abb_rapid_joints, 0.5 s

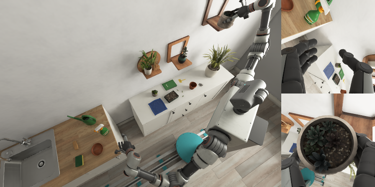R joints 1 103 59 63 -93 106 -104, 408 -703 894, 70 -8 -71, -11 -99 0, 103, tips 0 -62 146, 23 56 147, 0 58 147, -23 56 147. L joints 11 52 22 88 -104 70 -65, 614 551 482, 78 -25 -57, 30 -65 70, 52, tips 0 36 145, 23 -34 146, 0 -34 146, -23 -34 146. Torso joints 909. Base. Camera 314 601 1543, 35 -38 -85, -80 -59 -6
T_ROB_R: MoveAbsJ [0.8,102.9,59.0,62.7,-93.0,105.5,-103.8], vmax, fine, tool0;
T_ROB_R: g_MoveTo 102.5;
T_ROB_R: Set_thumb [0.0,-61.7,145.6];
T_ROB_R: Set_index [23.0,56.0,146.7];
T_ROB_R: Set_middle [0.0,58.5,146.6];
T_ROB_R: Set_ring [-23.0,55.9,146.6];
T_ROB_L: MoveAbsJ [11.4,51.9,21.8,87.7,-103.9,69.6,-64.8], vmax, fine, tool0;
T_ROB_L: g_MoveTo 52.2;
T_ROB_L: Set_thumb [0.0,35.7,144.9];
T_ROB_L: Set_index [23.0,-33.8,146.3];
T_ROB_L: Set_middle [0.0,-34.2,146.2];
T_ROB_L: Set_ring [-23.0,-33.8,146.4];
Set_torso [909.1];
Set_base [0.0,0.0,0.0];

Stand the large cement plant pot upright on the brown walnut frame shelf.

T_ROB_R: MoveAbsJ [0.8,103.3,59.1,63.2,-92.7,105.6,-103.1], vmax, fine, tool0;
T_ROB_R: g_MoveTo 87.4;
T_ROB_R: Set_thumb [0.0,-36.5,146.6];
T_ROB_R: Set_index [23.0,43.2,147.1];
T_ROB_R: Set_middle [0.0,43.2,147.6];
T_ROB_R: Set_ring [-23.0,43.1,147.0];
T_ROB_L: MoveAbsJ [11.6,51.8,21.8,86.9,-103.6,69.5,-65.6], vmax, fine, tool0;
T_ROB_L: g_MoveTo 53.3;
T_ROB_L: Set_thumb [0.0,35.6,144.9];
T_ROB_L: Set_index [23.0,-34.2,146.4];
T_ROB_L: Set_middle [0.0,-34.9,146.3];
T_ROB_L: Set_ring [-23.0,-34.1,146.4];
Set_base [-31.3,-65.3,1.4];
